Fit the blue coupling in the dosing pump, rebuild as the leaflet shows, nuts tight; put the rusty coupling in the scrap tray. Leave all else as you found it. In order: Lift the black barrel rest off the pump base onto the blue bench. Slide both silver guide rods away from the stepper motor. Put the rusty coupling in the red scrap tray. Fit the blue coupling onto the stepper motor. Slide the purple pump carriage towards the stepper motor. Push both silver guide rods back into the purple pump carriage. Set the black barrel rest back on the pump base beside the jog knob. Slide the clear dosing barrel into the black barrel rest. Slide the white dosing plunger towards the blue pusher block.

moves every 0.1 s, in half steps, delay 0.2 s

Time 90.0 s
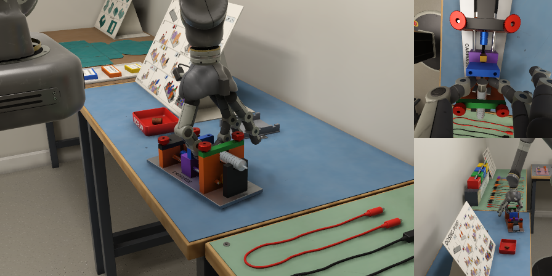C522 R501602488502600497580500560025t500473676i530602673m500522678r470602673e462441481

R502496495491500493500i500516489r500516489
R504492494493500494500t500499500i500513490r500512491
R504488494497500497500r500508493
Ri500505496
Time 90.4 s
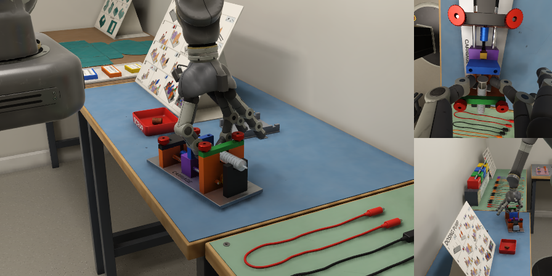C522 R502601487507599490580500560029t500473676i530617663m500525678r470617663e454443487

Rr500502498
Rr500504496
hold
Rt500507500i500501499m500494500r500504497
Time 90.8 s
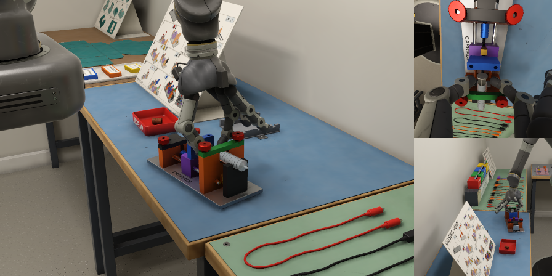C522 R502599486508599490580500560030t500472676i530624657m500525678r470621660e453442487

R502502499497500499500t500501500m500499500
Rt500504499i500497503m500495499r500501499
Rt500505500i500501500m500496500r500501499
R500498500t500505500r500501499
